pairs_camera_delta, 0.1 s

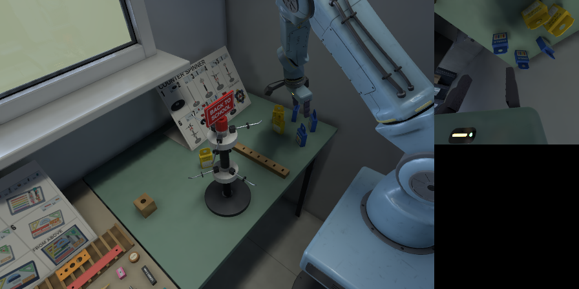R 286 -151 915, 27 65 71, -28 -65 71, 65. Base. Camera 738, -8 -72 -69

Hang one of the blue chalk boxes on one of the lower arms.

position x=+22 y=+23 z=+42 rotation rx=-0.4 ry=+2.0 rz=+2.7 | base forward=+0 left=+0 turn_left=+0.0
